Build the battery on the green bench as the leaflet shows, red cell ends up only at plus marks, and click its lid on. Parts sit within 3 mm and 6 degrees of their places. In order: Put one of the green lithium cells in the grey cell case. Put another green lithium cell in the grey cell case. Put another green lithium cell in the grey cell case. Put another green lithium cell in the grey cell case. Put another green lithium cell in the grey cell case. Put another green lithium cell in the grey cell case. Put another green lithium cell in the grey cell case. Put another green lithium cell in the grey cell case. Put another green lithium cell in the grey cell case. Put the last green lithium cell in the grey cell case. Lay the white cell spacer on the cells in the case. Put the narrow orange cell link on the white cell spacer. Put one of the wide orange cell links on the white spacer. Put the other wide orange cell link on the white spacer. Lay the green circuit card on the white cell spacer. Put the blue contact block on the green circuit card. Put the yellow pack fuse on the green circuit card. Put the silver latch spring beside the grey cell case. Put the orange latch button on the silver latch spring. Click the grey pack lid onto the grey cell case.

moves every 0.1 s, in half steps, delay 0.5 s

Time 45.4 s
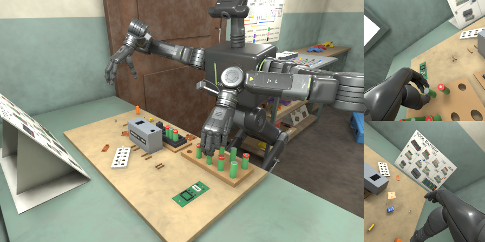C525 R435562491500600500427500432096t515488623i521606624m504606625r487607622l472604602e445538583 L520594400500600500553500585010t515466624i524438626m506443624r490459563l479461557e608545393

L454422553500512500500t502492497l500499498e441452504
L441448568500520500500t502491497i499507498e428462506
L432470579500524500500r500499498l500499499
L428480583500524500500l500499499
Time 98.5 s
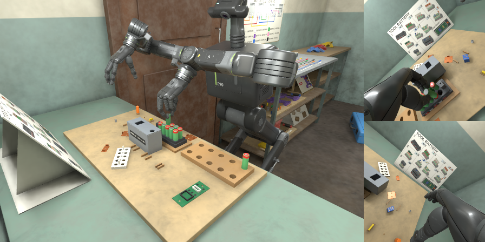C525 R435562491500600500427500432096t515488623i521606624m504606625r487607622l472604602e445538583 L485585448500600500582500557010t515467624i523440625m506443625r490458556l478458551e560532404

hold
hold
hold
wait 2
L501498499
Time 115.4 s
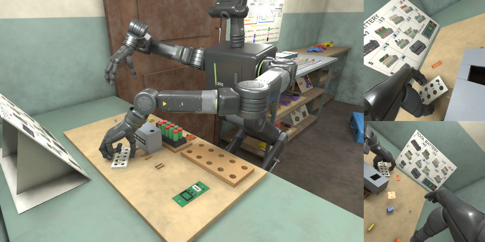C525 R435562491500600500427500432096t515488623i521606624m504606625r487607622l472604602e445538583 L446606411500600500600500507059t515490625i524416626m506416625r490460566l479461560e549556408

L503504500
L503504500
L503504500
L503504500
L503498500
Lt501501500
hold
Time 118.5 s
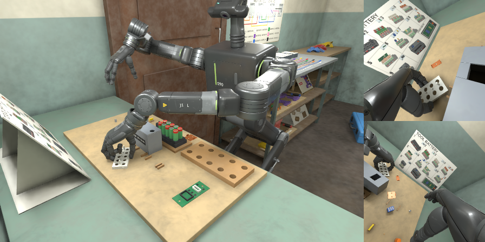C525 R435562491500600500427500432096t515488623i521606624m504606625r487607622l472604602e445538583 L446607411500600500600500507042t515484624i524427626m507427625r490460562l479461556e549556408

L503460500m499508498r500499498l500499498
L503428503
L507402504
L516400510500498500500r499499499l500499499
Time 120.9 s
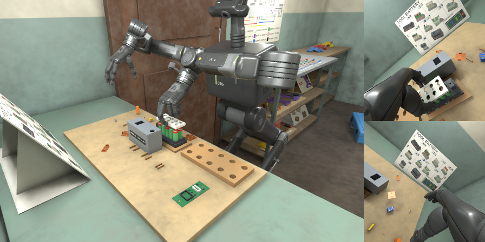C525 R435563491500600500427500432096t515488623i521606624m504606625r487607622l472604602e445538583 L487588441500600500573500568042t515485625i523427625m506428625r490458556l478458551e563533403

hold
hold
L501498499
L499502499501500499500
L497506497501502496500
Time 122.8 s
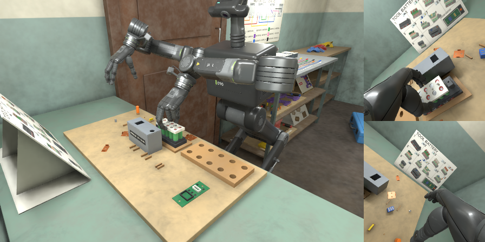C525 R435562491500600500427500432096t515488623i521606624m504606625r487607622l472604602e445538583 L486592440502600500574498567042t515485625i524427625m506428625r490457556l478458551e562536402

Lt500502500i500498500m500498500
Lt500502500i500497500m500497500
Lt500504500i500494500m500494500r500501502l500501501
Lt500501500r500502506l501502505
Lt500499500r500501504l500501504
Lr500503504l501502504
L503488500r500501505l501501504
L503462500l501501504
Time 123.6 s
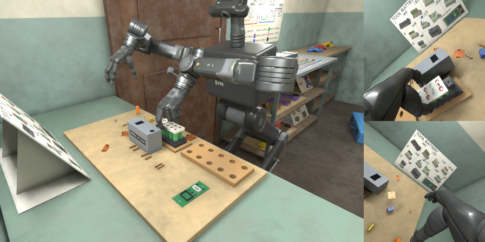C525 R435562491500600500427500432096t515488623i521606624m504606625r487607622l472604602e445538583 L486592440502600500574498567051t515488625i524423626m506423625r490457556l478458551e562536402

L510436493
L526428473r500500502e542464491
L547438448l500500501e572474477
L562454432r500500501e590492470
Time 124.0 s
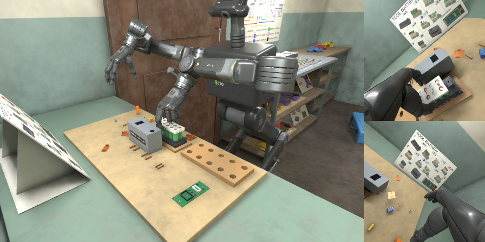C525 R435562491500600500427500432096t515488623i521606624m504606625r487607622l472604602e445538583 L486591440502600500574498567053t515488625i524420626m506420625r490460562l479461556e562536402

L569466425501500501500e600502471
L571470424
L571470424
L571472424
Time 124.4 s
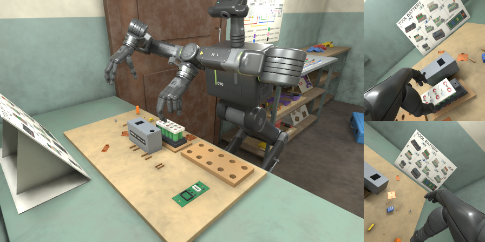C525 R435563491500600500427500432096t515488623i521606624m504606625r487607622l472604602e445538583 L489580437502600500574499567053t515488625i524419626m506419625r490460565l479461559e565531402

L571472424499500501500
L571470424e598514502
L571472424e589512508
L569470425
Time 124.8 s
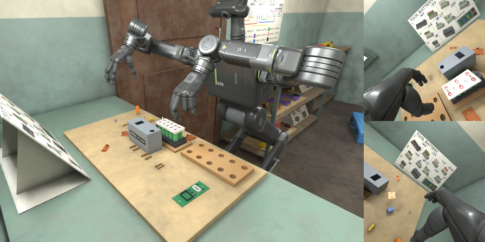C525 R435562491500600500427500432096t515488623i521606624m504606625r487607622l472604602e445538583 L502573422501600501574499567053t515488625i524419626m506419625r490460566l479461559e585531396

L565472429
L555476440
L540482455499500501500
L522490477
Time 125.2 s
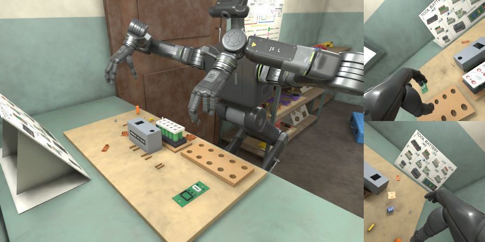C525 R435562491500600500427500432096t515488623i521606624m504606625r487607622l472604602e445538583 L518567404500600500574500567053t515488625i524419626m506419625r490460566l479461559e610535395

L508496494
hold
hold
hold
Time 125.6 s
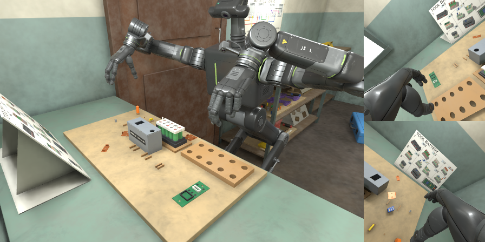C525 R435562491500600500427500432096t515488623i521606624m504606625r487607622l472604602e445538583 L529563392500600500574500567053t515488625i524419626m506419625r490460566l479461559e622538398

hold
hold
L500498503
hold
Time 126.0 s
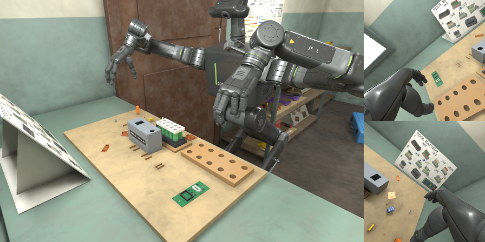C525 R435562491500600500427500432096t515488623i521606624m504606625r487607622l472604602e445538583 L530562391500600500574500567053t515488625i524419626m506419625r490460566l479461559e623539398

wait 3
Ri499500500m500490500r500497501
Ri497500500m500466493r500476499l501488505
Ri495500500m501445471r501442481l504457504
Ri495500500m502451457r502440455l507437481
Rm502473461r503461449l506450456
Rm501492479l503477457
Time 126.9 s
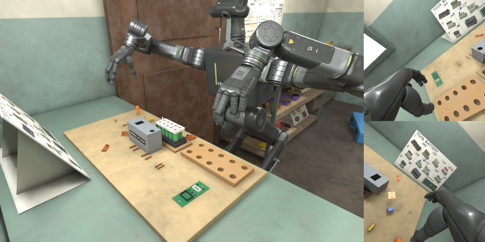C525 R435562491500600500427500432096t515488623i521606624m504606625r487607622l472604602e445538583 L530562391500600500574500567053t515488625i524419626m506419625r490460566l479461559e623539398

Rm500498493r501499488l500498475
Rm500499495r500500497l500500494
Rr500501496l500501496
hold
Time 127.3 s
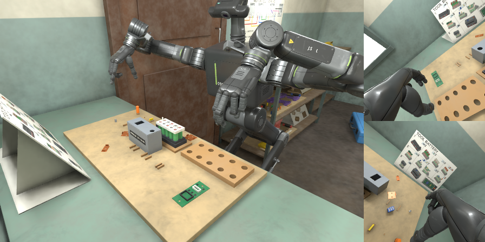C525 R435562491500600500427500432072t515488623i516605624m506546585r489541582l478541586e445538583 L530562391500600500574500567053t515488625i524419626m506419625r490460566l479461559e623539398

R503498500499500499500r500500498l501500498
R506500497496502496500l501500500
R511502491493502490500
R515504484490504485500
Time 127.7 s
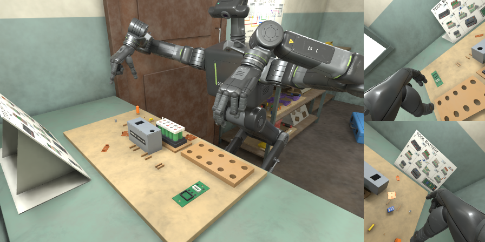C525 R435562491500600500427500432072t515488623i515605624m506544576r490539569l478538562e445538583 L530562391500600500574500567053t515488625i524419626m506419625r490460566l479461559e623539398

R521504478487506476500
R528504471482510469500e497502494
R533502465479512464500e497500494
R539500460476516455500e496500496
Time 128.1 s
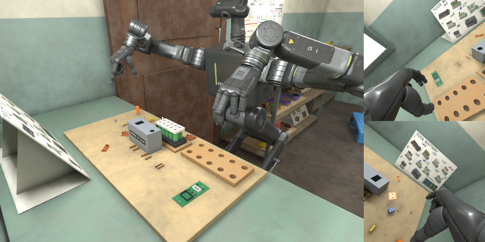C525 R436563490502600498426500432072t515488623i515605624m506543575r490540566l479539560e445538583 L530562391500600500574500567053t515488625i524419626m506419625r490460566l479461559e623539398

R542496457475518448500e497504494
R543488452473522441500e497504494 L501496501
R541480448470526433500e497506494
R539472445470532424500e496510490
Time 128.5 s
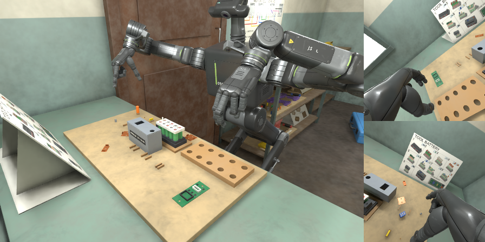C525 R441564485519597488424507436072t515488623i515605624m506543575r490540566l479539560e445539582 L530562391500600500574500567053t515488625i524419626m506419625r490460566l479461559e623539398

R531462444473536416500e494514489
R522452443474540406500e494514489
R507444443475544399500e496512493
R488440446477548392500e497510494
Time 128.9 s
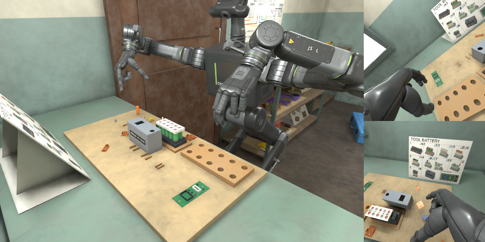C525 R450562474550580467422526444072t515488623i515605624m506543575r490540566l479539560e444539581 L530562391500600500574500567053t515488625i524419626m506419625r490460566l479461559e623539398

R468438450478550384500e496512487
R445440453481552376500e496514490
R420448459482552369500e494518486
R399454467480552362500e496516490
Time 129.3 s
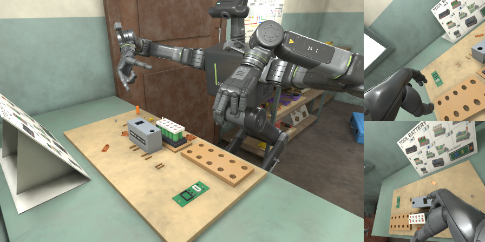C525 R457551460573524436440566456072t515488623i515605624m506543575r490540566l479539560e443542579 L530562391500600500574500567053t515488625i524419626m506419625r490460566l479461559e623539398

R381470477480552356500
R374482490477552356500
R374496501475550362500
R386506509473548372500
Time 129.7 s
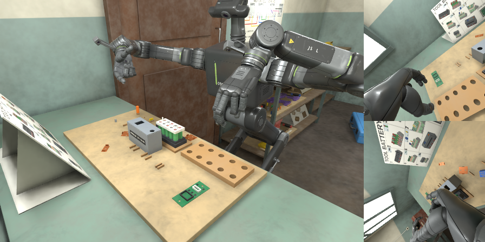C525 R445536449538463416495590458072t515488623i515605624m506543575r490540566l479539560e442544577 L530562391500600500574500567053t515488625i524419626m506419625r490460566l479461559e623539398

R401514516472546382500
R423518520474542392500e497508489
R442522522477538400500e497510489
R464524521481534407500e497504486
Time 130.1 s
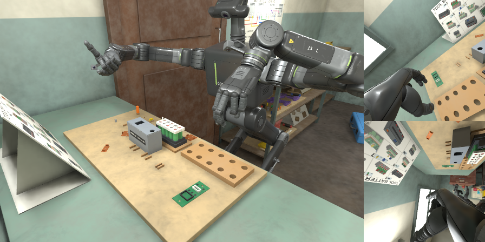C525 R417532446459451423554555436072t515488623i515605624m506543575r490540566l479539560e441547574 L530562391500600500574500567053t515488625i524419626m506419625r490460566l479461559e623539398

R486524517488530414500e497500483
R506526511494526419500e497496480
R521530509501520424500e497492477
R534532505506516428500e497490475
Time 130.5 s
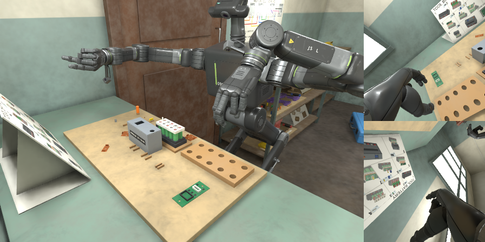C525 R399536449417486446555503416072t515488623i515605624m506543575r490540566l479539560e441548572 L530562391500600500574500567053t515488625i524419626m506419625r490460566l479461559e623539398

R545536499510512429500e497490472
R552536492513508432500e496490463
R558538483517504433500
R557540472521500435500
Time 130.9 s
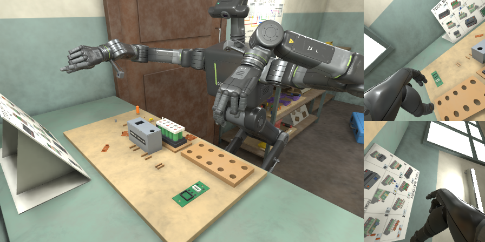C525 R397545453416540464525469408072t515488623i515605624m506543575r490540566l479539560e440548569 L530562391500600500574500567053t515488625i524419626m506419625r490460566l479461559e623539398

R552538458523498442500
R543536450522498451500e504482418
R533530448519498463500e508480419
R525524451516498471500e513482429
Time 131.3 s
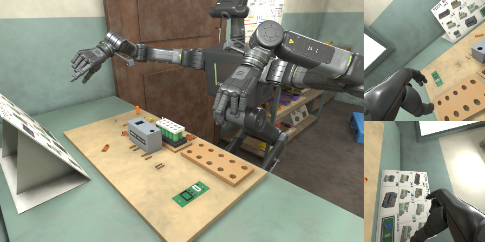C525 R406554452439574473505470405072t515488623i515605624m506543575r490540566l479539560e440546564 L530562391500600500574500567053t515488625i524419626m506419625r490460566l479461559e623539398

R520520456514500477500e514484430
R519516460511500480500e516490440
R518512464510500484500e516492443
R518510470508500486500e516490452
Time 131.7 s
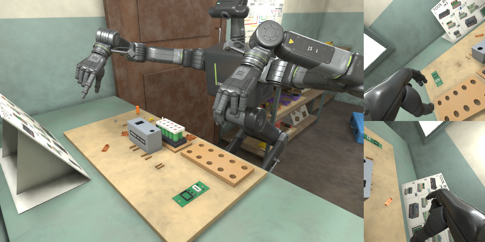C525 R418564443475596488497486401072t515488623i515605624m506543575r490540566l479539560e440543547 L530562391500600500574500567053t515488625i524419626m506419625r490460566l479461559e623539398

R518508473505500489500e515492459
R517504477504500490500e513494460
R514504483505498491500e515494467
R511502486504500493500
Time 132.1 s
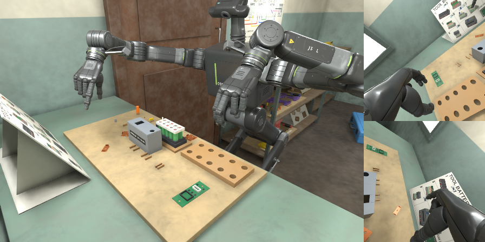C525 R422568434490599496496496400072t515488623i515605624m506543575r490540566l479539560e443540534 L530562391500600500574500567053t515488625i524419626m506419625r490460566l479461559e623539398

R508500489501500496500
R507500493500500497500
R504498499501500499500
hold
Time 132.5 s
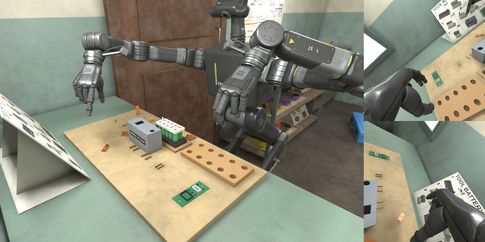C525 R426569430497600500496500400072t515488623i515605624m506543575r490540566l479539560e445539528 L530562391500600500574500567053t515488625i524419626m506419625r490460566l479461559e623539398

hold
hold
hold
hold
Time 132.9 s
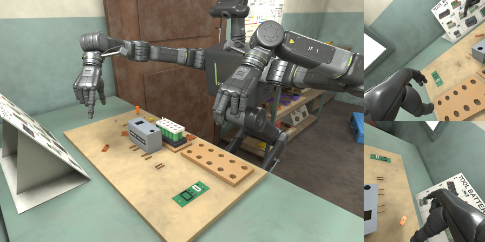C525 R427570427500600502497502400072t515488623i515605624m506543575r490540566l479539560e447538523 L530562391500600500574500567053t515488625i524419626m506419625r490460566l479461559e623539398

R501498504
hold
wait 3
R500518503t500504501i500491502
R500538503t500509502i500485502
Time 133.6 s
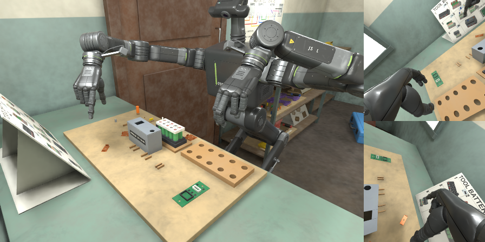C525 R428570427500600502496502400072t515488623i515605624m506543575r490540566l479539560e447538523 L530562391500600500574500567053t515488625i524419626m506419625r490460566l479461559e623539398

R499554504t500511501i500484497
R499556504499500499500t500512500i500488493
R501562504t500510496i500490485
R501564504t500510491i501491486e493530507
R501564504t500512483i500497492e494526506
R500560503t500510486i500498496
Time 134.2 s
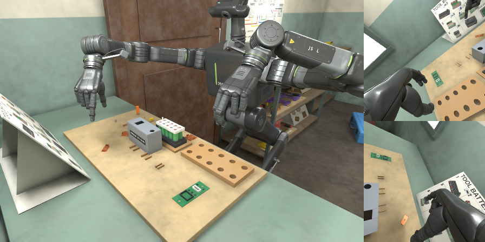C525 R428575427500600502496502400060t515494625i515594626m506543575r490540566l479539560e446542524 L530562391500600500574500567053t515488625i524419626m506419625r490460566l479461559e623539398

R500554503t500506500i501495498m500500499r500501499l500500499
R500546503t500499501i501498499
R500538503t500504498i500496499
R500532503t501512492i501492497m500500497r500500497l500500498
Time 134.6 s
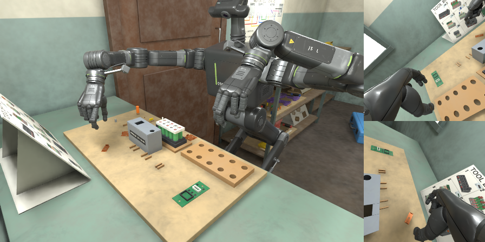C525 R427588427500600502497502400038t516508619i516579610m506543575r490540566l479539560e445548526 L530562391500600500574500567053t515488625i524419626m506419625r490460566l479461559e623539398

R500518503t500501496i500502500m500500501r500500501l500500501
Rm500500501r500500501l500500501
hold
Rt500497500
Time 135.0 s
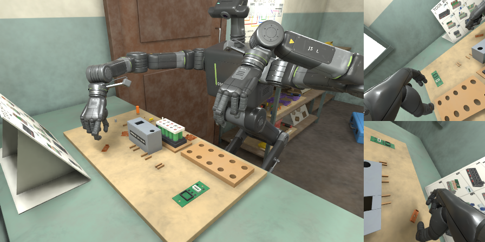C525 R427598427500600502497502400029t516516613i516575608m506543574r490540566l479539559e444552527 L530562391500600500574500567053t515488625i524419626m506419625r490460566l479461559e623539398

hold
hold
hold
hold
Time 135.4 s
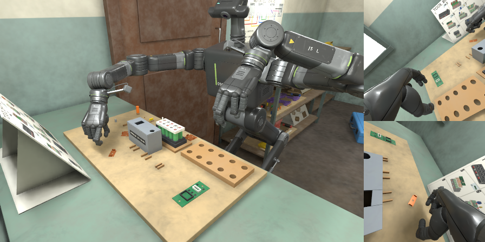C525 R427602427500600502497502400027t516518607i516577607m506543574r490540566l479539560e444554527 L530562391500600500574500567053t515488625i524419626m506419625r490460566l479461559e623539398

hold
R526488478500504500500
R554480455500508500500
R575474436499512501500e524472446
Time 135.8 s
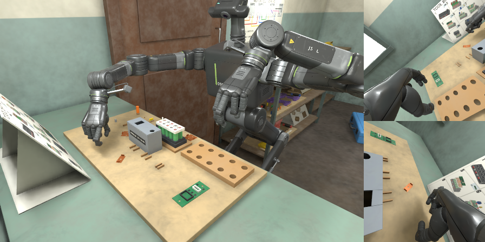C525 R427602427500600502497502400029t516517607i516578608m506543574r490540566l479539560e444554527 L530562391500600500574500567053t515488625i524419626m506419625r490460566l479461559e623539398

R572476436499514501500e529472444
R554498452499510501500e523488456
R529524475500506500500
R511528494
hold
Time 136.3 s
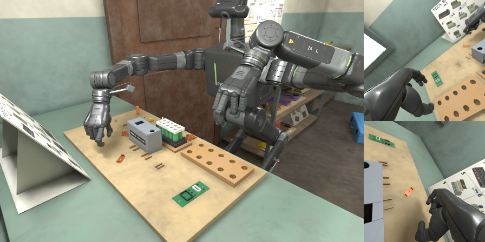C525 R432601423501600502494502400029t516517607i516578608m506543574r490540566l479539560e446553523 L530562391500600500574500567053t515488625i524419626m506419625r490460566l479461559e623539398

hold
hold
hold
hold
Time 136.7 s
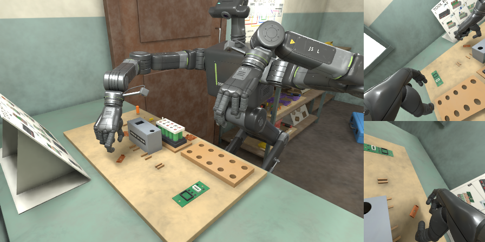C525 R444602413500600502486502401029t516517607i516578608m506543574r490540566l479539560e450551514 L530563391500600500574500567053t515488625i524419626m506419625r490460566l479461559e623539398

hold
hold
R507488496500502500500
R513480490499504501500
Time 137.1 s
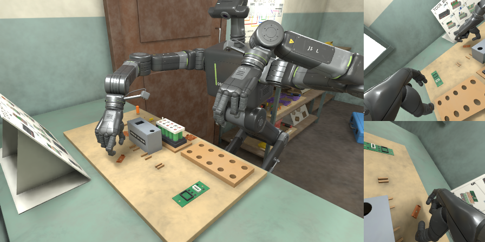C525 R444602413500600502486502401029t516517607i516578608m506543574r490540566l479539560e450551514 L530562391500600500574500567053t515488625i524419626m506419625r490460566l479461559e623539398

R513490490499504501500
R508508497
R503514503
hold
hold
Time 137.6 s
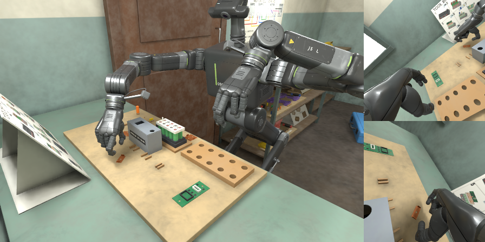C525 R445601411500600501485501401029t516517607i516578608m506543574r490540566l479539560e451550513 L530562391500600500574500567053t515488625i524419626m506419625r490460566l479461559e623539398

hold
hold
hold
hold
